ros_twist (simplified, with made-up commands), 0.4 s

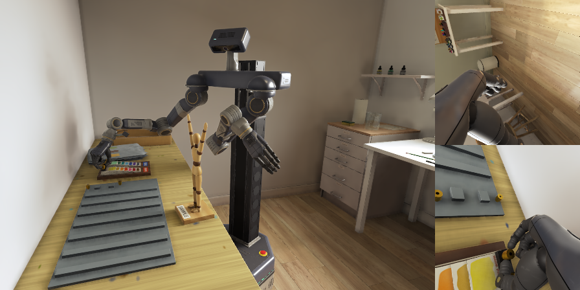R 553 -395 51, 0 0 -100, 95 31 0, 10, tips 17 30 106, 17 65 108, 6 44 74, -10 40 66, -22 39 59. L 199 341 186, -70 29 -65, -58 -76 29, 96, tips 15 12 123, 21 -106 124, 4 -106 125, -13 -107 122, -28 -104 102. Base. Camera 1057 882 533, -70 -66 -27, -69 72 1

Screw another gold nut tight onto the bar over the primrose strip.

right_twist: {linear: {x: 0.001, y: -0.001, z: -0.003}, angular: {x: 0.00, y: 0.00, z: 0.00}}
right_gripper: {position: 0.002}
right_thumb: {thumb_x: -0.001, thumb_y: 0.011, thumb_z: 0.001}
right_index: {index_x: 0.000, index_y: -0.005, index_z: 0.000}
right_middle: {middle_x: 0.000, middle_y: 0.000, middle_z: 0.000}
right_ring: {ring_x: 0.000, ring_y: 0.000, ring_z: 0.000}
right_little: {little_x: 0.000, little_y: 0.000, little_z: 0.000}
left_twist: {linear: {x: 0.000, y: 0.000, z: 0.000}, angular: {x: 0.00, y: 0.00, z: 0.00}}
left_gripper: {position: 0.096}
left_thumb: {thumb_x: 0.000, thumb_y: 0.000, thumb_z: 0.000}
left_index: {index_x: 0.000, index_y: 0.000, index_z: 0.000}
left_middle: {middle_x: 0.000, middle_y: 0.000, middle_z: 0.000}
left_ring: {ring_x: 0.000, ring_y: 0.000, ring_z: 0.000}
left_little: {little_x: 0.000, little_y: 0.000, little_z: 0.000}
cmd_vel: {linear: {x: 0.000, y: 0.000}, angular: {z: 0.000}}
